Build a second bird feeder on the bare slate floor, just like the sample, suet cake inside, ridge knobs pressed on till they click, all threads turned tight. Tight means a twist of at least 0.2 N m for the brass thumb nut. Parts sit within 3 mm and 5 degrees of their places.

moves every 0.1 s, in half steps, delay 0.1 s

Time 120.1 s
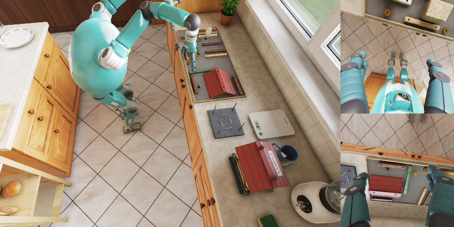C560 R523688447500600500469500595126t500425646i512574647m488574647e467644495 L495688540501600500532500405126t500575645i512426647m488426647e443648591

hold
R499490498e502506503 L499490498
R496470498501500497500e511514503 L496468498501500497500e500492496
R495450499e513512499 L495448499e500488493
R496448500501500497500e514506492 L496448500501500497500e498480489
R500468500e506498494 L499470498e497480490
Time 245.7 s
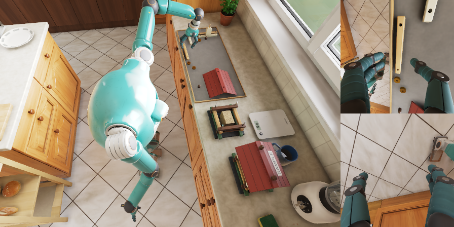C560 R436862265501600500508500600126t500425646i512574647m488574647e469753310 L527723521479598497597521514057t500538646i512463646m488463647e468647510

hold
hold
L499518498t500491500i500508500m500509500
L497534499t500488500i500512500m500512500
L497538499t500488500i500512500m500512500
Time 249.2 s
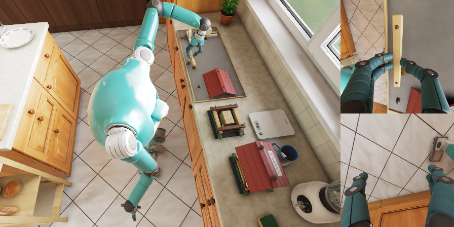C560 R436862267501600500509500600126t500425646i512574647m488574647e469753311 L535723498479598497597521513012t500514643i512484645m488485645e476650511

B508528488
B509532486
B509534486
B509534486
B509532486
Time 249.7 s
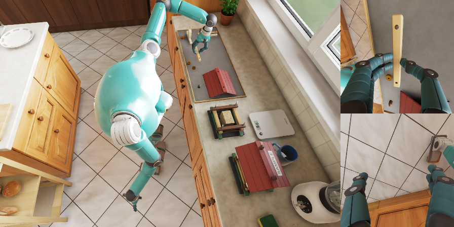C560 R437862283501600500513500599126t500425646i512574647m488574647e472753325 L547723509479598498597521509012t500514643i512484645m488485645e488650525

B509529487
B507525489
B505520491
B504513494
B502506497
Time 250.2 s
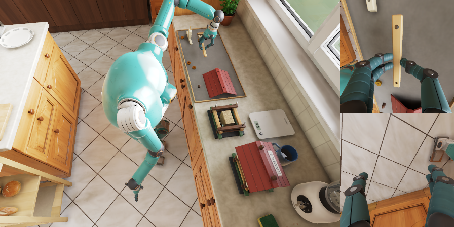C560 R438862298500600500518500598126t500425646i512574647m488574647e475753339 L558724519478598499598522504012t500514643i512484645m488485645e500650537

hold
L498498497
hold
hold
hold
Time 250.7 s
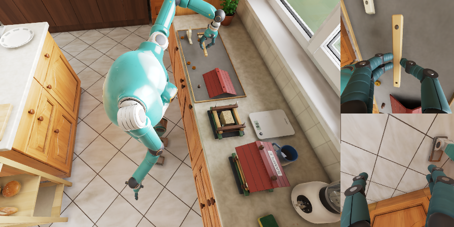C560 R438862299501600500518500598126t500425646i512574647m488574647e475753340 L559723519479598499598521504012t500514643i512484645m488485645e501649538

hold
hold
L502480496
L508460490
L525452467
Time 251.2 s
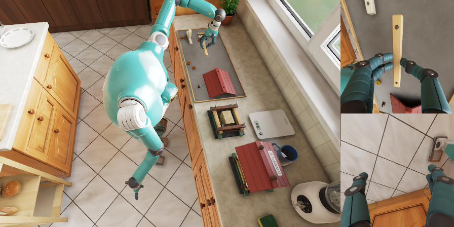C560 R438862299501600500518500598126t500425646i512574647m488574647e475753340 L560721519479598499598521504012t500514643i512484645m488485645e501649538

L544452440501500497500
L561456418501498497500
L570462406501498497500
L569466397500498496500
L562468392500498496500
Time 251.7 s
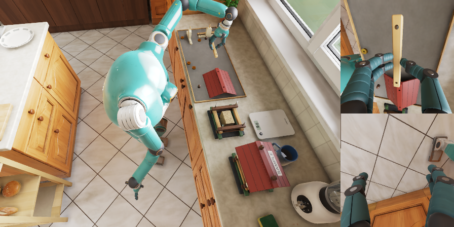C560 R438862299500600500518500598126t500425646i512574647m488574647e475753340 L574709499481598499598519505012t500514643i512484645m488485645e515654534

L547470387500498496500e578508447
L534474380500498496500e570502445
L520478375500496496500e565498441
L510484374500496496500
L504480372500498496500
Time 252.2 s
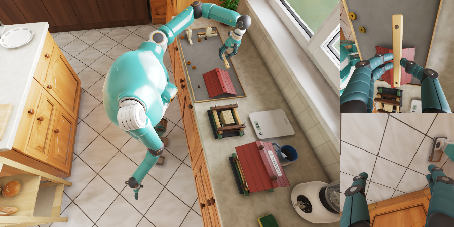C560 R438862299500600500518500598126t500425646i512574647m488574647e475753340 L583702467485599499599515508012t500514643i512484645m488485645e536656519

L501486372500498496500
L497488372500498496500
L494490374500498496500
L491492373500498496500
L490494372500498496500
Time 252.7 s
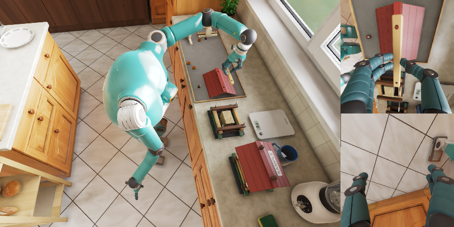C560 R438862299500600500518500598126t500425646i512574647m488574647e475752340 L582698432489599499599511510012t500514643i512484645m488485645e550656498

L494500371500498496500
L501504372500498496500
L511508373500498496500
L518510376500498496500
L521512386500496496500
